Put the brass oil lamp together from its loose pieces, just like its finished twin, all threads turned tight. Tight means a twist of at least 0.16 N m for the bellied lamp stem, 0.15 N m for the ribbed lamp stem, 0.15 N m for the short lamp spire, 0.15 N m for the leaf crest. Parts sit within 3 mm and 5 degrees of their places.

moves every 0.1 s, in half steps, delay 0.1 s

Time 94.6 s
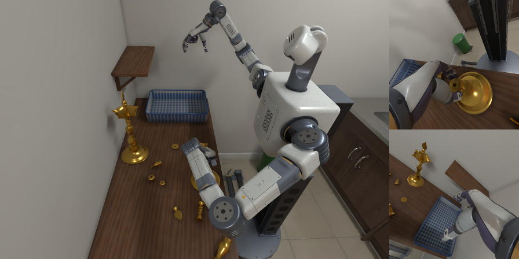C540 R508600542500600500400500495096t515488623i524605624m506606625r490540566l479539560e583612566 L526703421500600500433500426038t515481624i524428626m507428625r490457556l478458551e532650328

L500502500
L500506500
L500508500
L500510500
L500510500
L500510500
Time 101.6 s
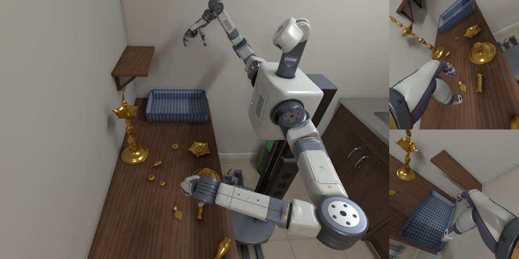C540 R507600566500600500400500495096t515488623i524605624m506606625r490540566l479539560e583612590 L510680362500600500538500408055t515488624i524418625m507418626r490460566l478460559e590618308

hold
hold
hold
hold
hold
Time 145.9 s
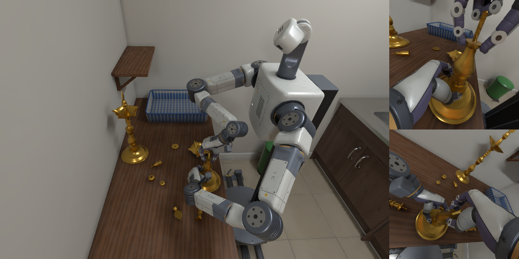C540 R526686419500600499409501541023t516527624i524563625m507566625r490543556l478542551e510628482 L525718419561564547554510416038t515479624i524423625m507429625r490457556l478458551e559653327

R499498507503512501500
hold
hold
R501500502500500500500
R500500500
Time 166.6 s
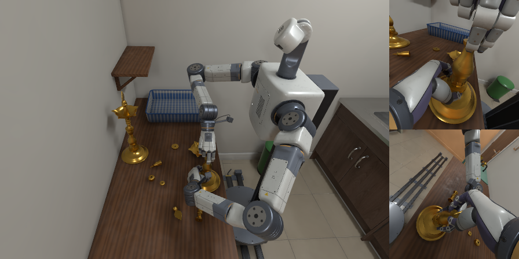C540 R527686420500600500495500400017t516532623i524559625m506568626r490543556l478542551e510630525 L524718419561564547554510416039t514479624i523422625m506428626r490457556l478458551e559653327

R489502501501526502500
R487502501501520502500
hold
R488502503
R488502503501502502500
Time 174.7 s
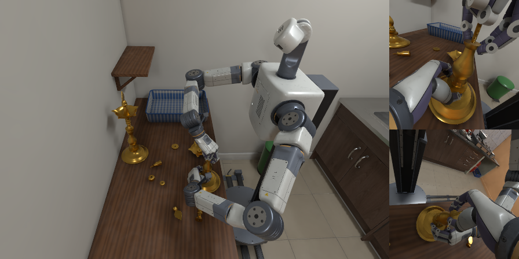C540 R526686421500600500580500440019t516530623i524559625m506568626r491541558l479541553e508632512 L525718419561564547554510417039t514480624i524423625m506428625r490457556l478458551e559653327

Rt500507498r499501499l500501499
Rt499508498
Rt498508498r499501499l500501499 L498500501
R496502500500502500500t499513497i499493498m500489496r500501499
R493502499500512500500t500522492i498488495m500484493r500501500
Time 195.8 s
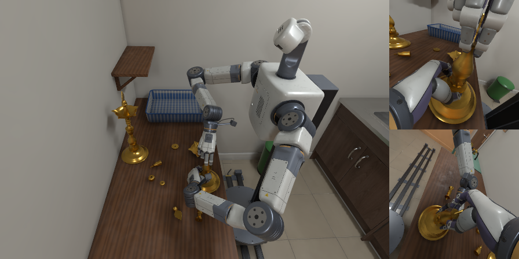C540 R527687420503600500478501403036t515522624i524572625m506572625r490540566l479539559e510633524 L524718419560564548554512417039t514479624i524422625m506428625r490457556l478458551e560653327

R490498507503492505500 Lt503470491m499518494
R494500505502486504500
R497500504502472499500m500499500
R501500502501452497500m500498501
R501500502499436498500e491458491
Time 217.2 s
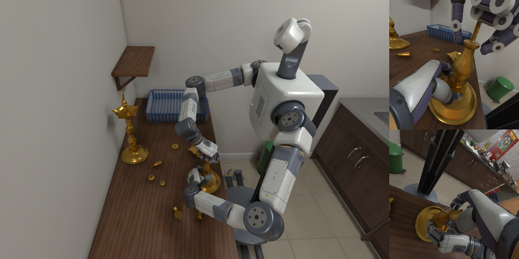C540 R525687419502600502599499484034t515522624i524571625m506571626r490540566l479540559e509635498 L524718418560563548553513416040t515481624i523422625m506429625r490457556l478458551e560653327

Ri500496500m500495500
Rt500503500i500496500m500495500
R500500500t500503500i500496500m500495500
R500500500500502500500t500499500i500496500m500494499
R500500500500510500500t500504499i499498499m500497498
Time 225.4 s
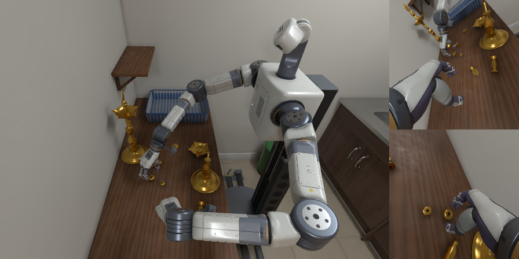C540 R455718421501600502433503426051t515514624i523579625m506580625r490541566l479539560e511643504 L490682343499600504538504407062t515492624i524415625m506415626r490460566l478460559e577623311

hold
hold
R499504498498500501500
R498508496
R496512497497498504500
R497512499
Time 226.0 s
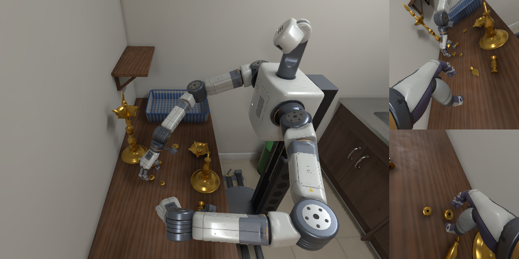C540 R454720420500600501433501426051t515514624i523579625m506580625r490541566l479539560e512645504 L490682343499600504538504407062t515492624i524415625m506415626r490460566l478460559e577623311

R500512500498500501500
R499512498
R499512498
R500512500
R500512500
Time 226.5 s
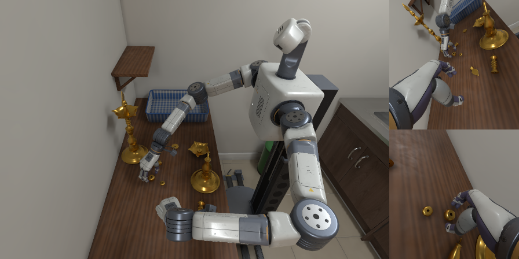C540 R454722420500600500433500426051t515514624i523579625m506580625r490541566l479539560e512646503 L490682343499600504538504407062t515492624i524415625m506415626r490460566l478460559e577623311

R500512500
R499512498
R500512500
R500510500
R500508500
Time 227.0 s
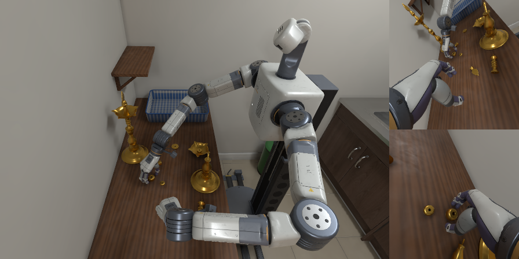C540 R454726420500600500433500426051t515514624i523579625m506580625r490541566l479539560e513648502 L490682343499600504538504407062t515492624i524415625m506415626r490460566l478460559e577623311

hold
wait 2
Rt500505500i500495500m500495500
hold
Rt500505500i500495500m500495500
Rt500504500i500495500m500495500
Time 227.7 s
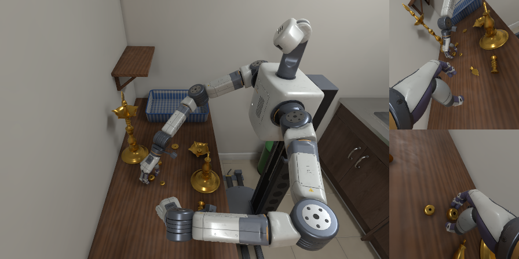C540 R454726420500600500433500426045t515517624i523576625m506576625r490541566l479539560e513649501 L490682343498600504538504407062t515492624i524415625m506415626r490460566l478460559e577623311

Rt500504500i500496500m500495500
Ri500496500m500495500
Rt500504500i500496500m500495500
Rt500504500i500496500m500495500
Ri500496500m500495500
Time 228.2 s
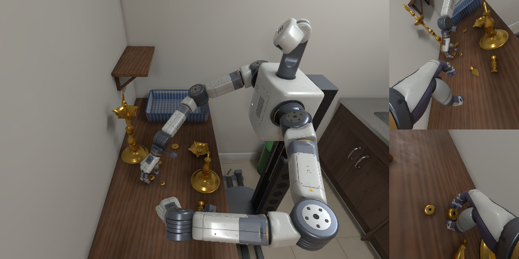C540 R454726420500600500433500426032t515522624i523569625m506568626r490541566l479539560e513649501 L490682343499600504538504407062t515492624i524415625m506415626r490460566l478460559e577623311

Rt500501500i500499500m500499499
Rt500507498i500498499m500497498r500500499l500500499
Rt501513497i500496498m500495497r500500497l500500497
Rt501515497i499494499m500493498l501500497
Ri499494499m500493498r500500497
Ri499493499r500500497l501501497
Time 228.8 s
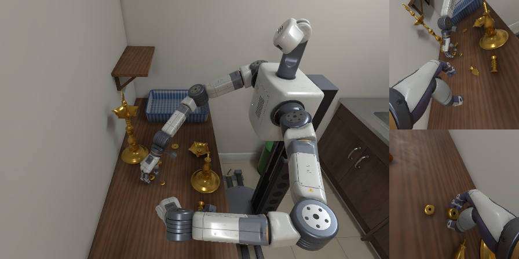C540 R454726420500600500433500426029t516524624i524568625m506567625r490540563l479539557e513649501 L490682343499600504538504407062t515492624i524415625m506415626r490460566l478460559e577623311

hold
Rr500500497
R500496500r500500497l500500498
R500488500
R502476499498498501500r500501497l500500498e492480511
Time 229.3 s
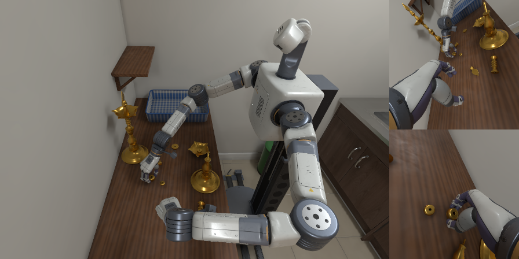C540 R454726420500600500433500426029t516524624i524568625m506567625r491540559l479540554e513649501 L490682343499600504538504407062t515492624i524415625m506415626r490460566l478460559e577623311

R508458498498496501500
R522440499500488500500
R546426498500474500500r499501499l500501499
R569422496500462500500
R588418494500452500500
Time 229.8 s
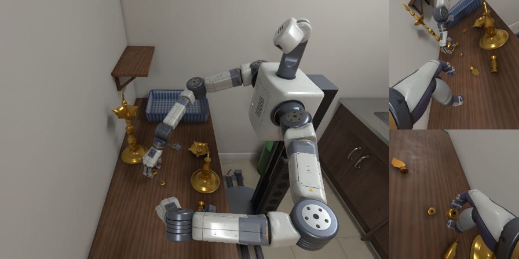C540 R460712419499600499444499417029t516524624i524568625m506567625r490542557l479540552e511642508 L490682343499600504538504407062t515492624i524415625m506415626r490460566l478460559e577623311

R597416494502446499500e492456544
R601416494502444499500r500501499l500501499e493456537
R599420495501444497500e496462529
R603424498499444498500e497470521
R605426502499444498500e498472519
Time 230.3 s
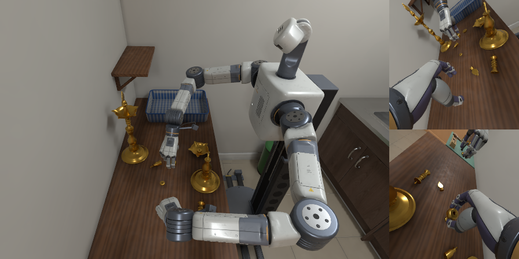C540 R488689418499600500493500400029t516524624i524568625m506567625r490543556l478542551e509630521 L490682343498600504538504407062t515492624i524415625m506415626r490460566l478460559e577623311

R607430503499444498500e498474514
R610432504501444497500
R613430505502444499500
R604438504502448499500
R588454503499456498500
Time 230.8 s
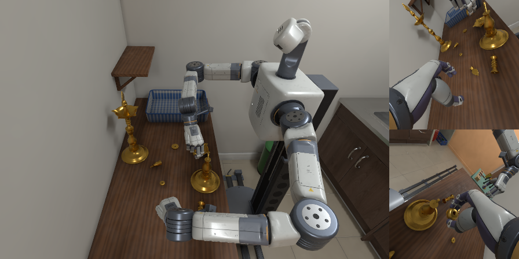C540 R513673419498600500536500407029t516524624i524568625m506567625r490543556l478542551e508624522 L490682343499600504538504407062t515492624i524415625m506415626r490460566l478460559e577623311

R565476502501466497500
R537500503501480497500e498500492
R515514499
R504514498
R502510499
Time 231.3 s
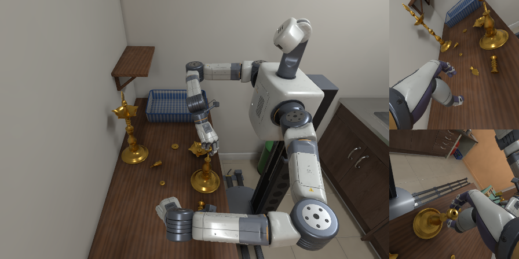C540 R525671420499600500555500416029t516524624i524568625m506567625r490543556l478542551e508623520 L490682343499600504538504407062t515492624i524415625m506415626r490460566l478460559e577623311

hold
hold
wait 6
R496500497
R496504495
R498508496
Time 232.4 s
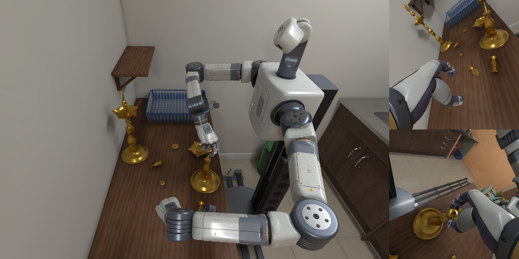C540 R525672419500600500555500416029t516524624i524568625m506567625r490543556l478542551e508624519 L490682343499600504538504407062t515492624i524415625m506415626r490460566l478460559e577623311

R500510500
R500510500
R500510500
R500510500
R500510500
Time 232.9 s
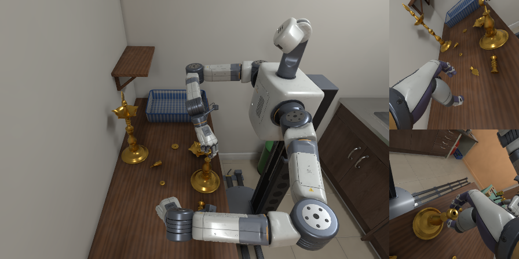C540 R525675419500600500555500416029t516524624i524568625m506567625r490543556l478542551e508626519 L490682343499600504538504407062t515492624i524415625m506415626r490460566l478460559e577623311

R500510500
R500510500
R500510500
R500510500
R500512500
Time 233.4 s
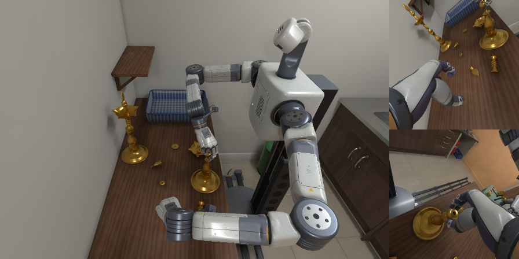C540 R525678419500600500555500416029t516524624i524568625m506567625r490543556l478542551e508628519 L490682343499600504538504407062t515492624i524415625m506415626r490460566l478460559e577623311

R500512500
R500510500
R500510500
R500510500
R500510500
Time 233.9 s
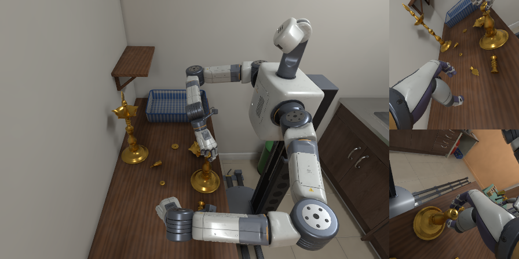C540 R525680419500600500555500416029t516524624i524568625m506567625r490543556l478542551e508629519 L490682343499600504538504407062t515492624i524415625m506415626r490460566l478460559e577623311

R500510500
R500510500
R500508500
R500506500
hold
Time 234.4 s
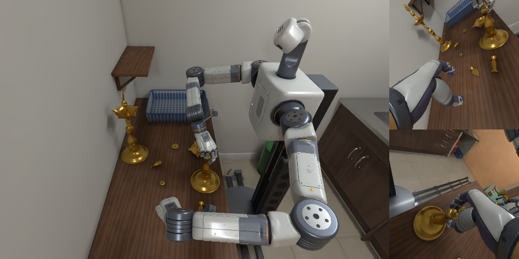C540 R525683419500600500555500416029t516524624i524568625m506567625r490543556l478542551e509631519 L490682343499600504538504407062t515492624i524415625m506415626r490460566l478460559e577623311

hold
R500502500t500511497i499494498m500495498
Rt500505499i500498499m500498499
Rt500499500i500501500m500501500
Rt500497500i500503500m500503500
Rt500495500i500505500m500505500
Rt500486500i500515500m500515500r500500503l500499503
Rt500488500m500514500r500499503
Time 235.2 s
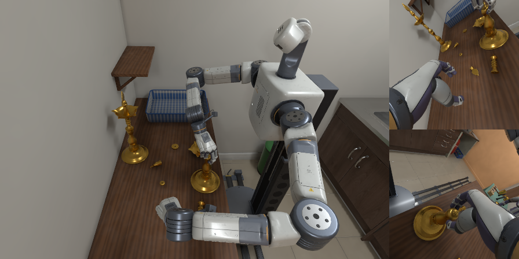C540 R525684419500600500555500416042t515517624i524574625m506574625r490543556l478541551e509631519 L490682343499600504538504407062t515492624i524415625m506415626r490460566l478460559e577623311

Rt500492500r500498507l501498506
Rr500499504l500499503
hold
Rr500500502l500500502
R500498500
R500494500r500500502
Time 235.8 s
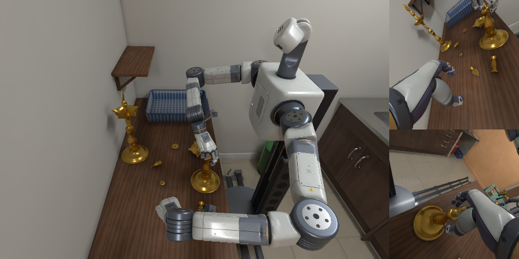C540 R525684419500600500555500416060t515509624i524584625m506584625r490541563l478540557e509631519 L490682343499600504538504407062t515492624i524415625m506415626r490460566l478460559e577623311

R500480500r500500502l501500502
R501464502e495476504
R498446505e494464507
R490434511500498500500r500499501
R477430531500496500500
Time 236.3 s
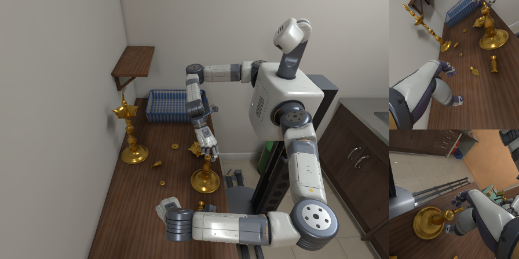C540 R524673420499600500555500416060t515509624i524584625m506584625r490541565l479539559e508625520 L490682343498600504538504407062t515492624i524415625m506415626r490460566l478460559e577623311

R464438550500494500500
R454470566500492500500
R446510574500490500500
R444548577502490499500e521522559
R442568578502490499500
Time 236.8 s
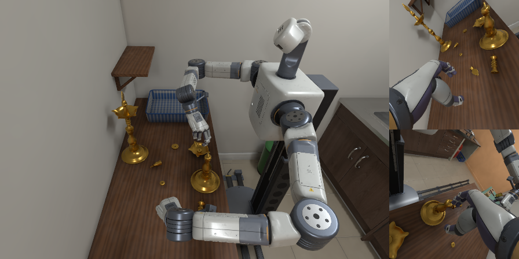C540 R512669437499600499561500421060t515509624i524584625m506584625r490540566l479539559e511625534 L490682343498600504538504407062t515492624i524415625m506415626r490460566l478460559e577623311

R443580580502490499500
R444580577500490500500
R444580579500490500500
R444580579500490500500
R442580578501490502500e515524517
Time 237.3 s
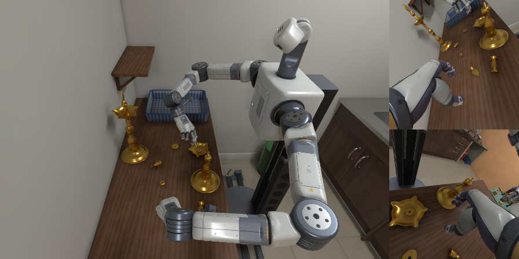C540 R497690458500600499568499426060t515509624i524584625m506584625r490540566l479539559e518635543 L490682343498600504538504407062t515492624i524415625m506415626r490460566l478460559e577623311

R442580578501492502500e511520510
R444580577501492502500e508522503
R445580577500490500500
R454576566503492501500
R465568547501494502500
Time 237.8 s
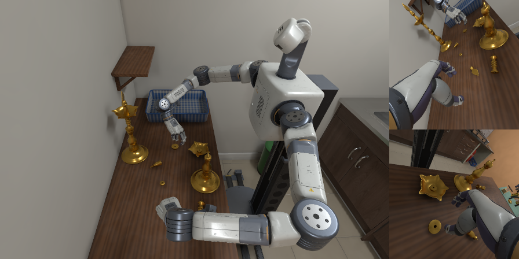C540 R483711477500600500573500432060t515509624i524584625m506584625r490540566l479539559e520641543 L490682343499600504538504407062t515492624i524415625m506415626r490460566l478460559e577623311

R479558525501496502500
R490544511
R498528501
R500514500
R500506500
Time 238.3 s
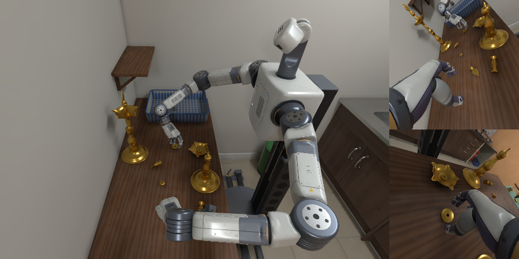C540 R480721481499600500574500433060t515509624i524584625m506584625r490540566l479539559e520646540 L490682343498600504538504407062t515492624i524415625m506415626r490460566l478460559e577623311

hold
hold
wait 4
R500502500
R500506500
R501510502
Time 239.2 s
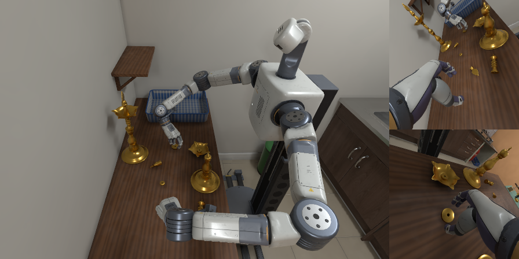C540 R480722481499600500574500433060t515509624i524584625m506584625r490540566l479539559e520646540 L490682343499600504538504407062t515492624i524415625m506415626r490460566l478460559e577623311

R501512502
R502512499
R501512497
R500512500
R500512500
